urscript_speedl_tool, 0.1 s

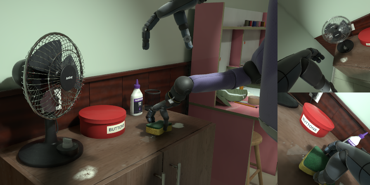R 87 390 1018, 1 100 0, -75 1 66, 44, tips 17 7 105, 26 67 107, 7 67 107. L 69 42 640, 0 100 0, 100 0 5, 83, tips 17 11 104, 26 -92 107, 7 -92 107. Camera 1225, 1 24 97, 100 -2 0

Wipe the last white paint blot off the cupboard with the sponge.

speedl(in_tool([0.016, 0.007, 0.070, 0.00, 0.00, 0.00]), a=5) # right
rq_move(164) # right
set_thumb([0.000, 0.000, 0.000]) # right
set_index([0.000, 0.000, 0.000]) # right
set_middle([0.000, 0.000, 0.000]) # right
speedl(in_tool([0.000, 0.000, 0.000, 0.00, 0.00, 0.00]), a=5) # left
rq_move(0) # left
set_thumb([0.000, 0.000, 0.000]) # left
set_index([0.000, 0.000, 0.000]) # left
set_middle([0.000, 0.000, 0.000]) # left
